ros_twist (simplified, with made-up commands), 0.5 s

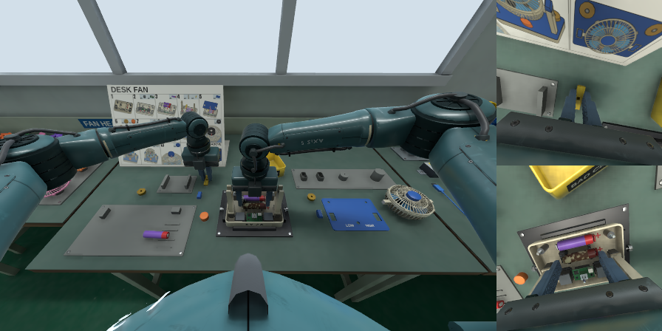R 404 -17 44, -1 -1 -100, -1 -100 1, 70. L 532 150 15, 0 0 -100, -1 -100 0, 13. Base. Head 0 42. Camera 113 0 448, 74 0 -67, 0 -100 0

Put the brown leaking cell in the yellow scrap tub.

right_twist: {linear: {x: 0.001, y: 0.000, z: -0.014}, angular: {x: 0.00, y: 0.00, z: 0.00}}
right_gripper: {position: 0.070}
left_twist: {linear: {x: 0.000, y: 0.000, z: -0.005}, angular: {x: 0.00, y: 0.00, z: 0.00}}
left_gripper: {position: 0.000}
cmd_vel: {linear: {x: 0.000, y: 0.000}, angular: {z: 0.000}}
head: {pan: 0.00, tilt: 0.00}
